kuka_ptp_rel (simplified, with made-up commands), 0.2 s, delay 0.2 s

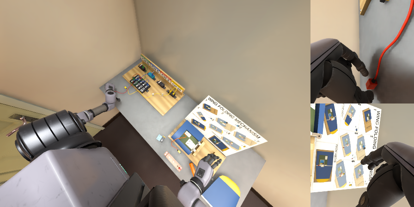R joints -40 17 137 153 31 161, 343 -266 205, 60 -62 -51, 78 60 17, 96, tips 15 -12 123, 26 105 124, 5 106 125, -16 106 122, -40 102 103. L joints -26 34 72 -38 -49 67, 216 673 24, -32 59 -74, -81 -58 -10, 15, tips 15 -26 124, 22 -67 125, 5 -44 74, -11 -40 66, -27 -38 60. Torso joints 716. Base. Head 46 69. Camera 199 40 873, 25 26 -93, 72 -70 0

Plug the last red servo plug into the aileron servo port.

R: PTP_REL {A1 -0.01, A2 0.09, A3 0.03, A4 -0.03, A5 0.05, A6 0.09}
L: PTP_REL {A1 0.10, A2 -0.11, A3 -0.22, A4 -0.18, A5 0.12, A6 0.10}
L: GRIP(13.8)
L: SET_thumb({thumb_x 0.0, thumb_y -1.9, thumb_z 0.0})
L: SET_index({index_x 0.1, index_y 1.9, index_z -0.3})
